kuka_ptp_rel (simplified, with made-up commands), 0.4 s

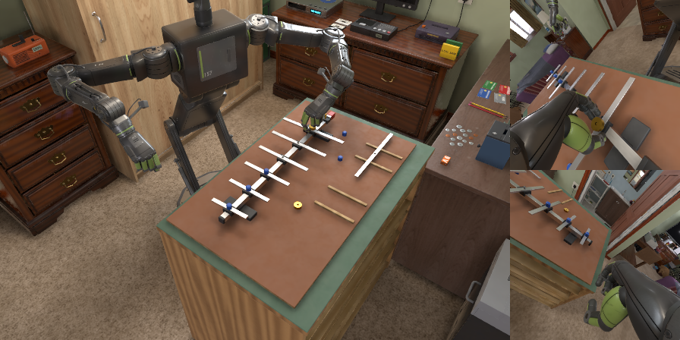R joints 88 107 -85 124 91 -56 3, 350 -419 1014, 0 0 -100, 97 26 0, 15, tips 18 26 107, 17 68 107, 6 43 74, -10 40 66, -21 39 60. L joints 68 59 -70 100 110 -73 -60, 429 215 947, 0 1 -100, 8 100 1, 33, tips 15 -23 124, 24 -71 125, 6 -71 125, -10 -41 60, -22 -40 54. Torso joints 434. Base. Camera 1346 -650 1926, -60 39 -70, 56 83 -3

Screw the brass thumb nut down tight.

R: PTP_REL {A1 -0.03, A2 -0.07, A3 -0.03, A4 -0.02, A5 -0.06, A6 0.03, A7 0.06}
R: GRIP(15.2)
L: PTP_REL {A1 -1.54, A2 8.79, A3 -2.15, A4 17.05, A5 -26.25, A6 17.52, A7 51.97}
L: GRIP(32.8)
L: SET_index({index_x -1.0, index_y 0.1, index_z 0.0})
L: SET_ring({ring_x -0.4, ring_y -1.5, ring_z 3.0})
L: SET_little({little_x -0.4, little_y 0.8, little_z 4.0})
